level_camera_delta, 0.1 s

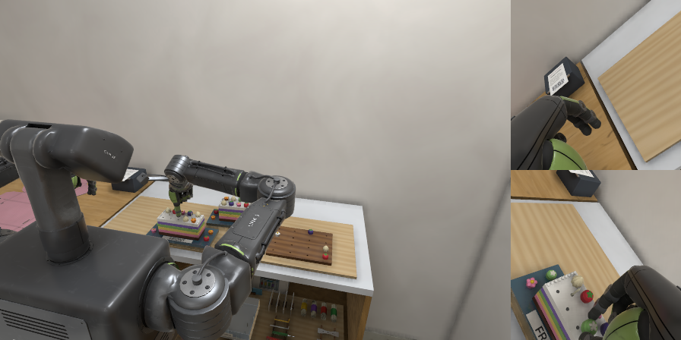R -253 555 885, 0 100 0, -28 0 96, 7, tips 16 30 124, 16 60 126, 6 44 70, -10 41 62, -21 39 57. L -580 524 915, 0 100 0, -26 0 -97, 69, tips 15 -5 124, 23 -89 125, 6 -88 125, -10 -40 66, -22 -39 60. Base. Camera 1536, 0 42 91, 100 -1 0

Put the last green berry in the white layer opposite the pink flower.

R494506501500500500493t500504499i500496499m500500500r500500500l500500500 L501500500500500500501t500500500i500500500m500500500r500500499l500500500 B500500500
